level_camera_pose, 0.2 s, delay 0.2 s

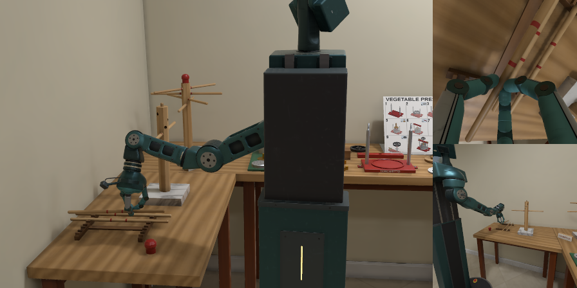R -307 693 1694, -7 96 28, 19 -26 95, 6, tips 0 -18 152, 6 3 147, -7 4 148. Base. Camera 778, -1 27 96, 100 3 0
R423673673493596528519474595006t500500500i500500500m500500500 B500500500

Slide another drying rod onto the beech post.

R429669676487598514539492592000t500519490i490493493m513492492
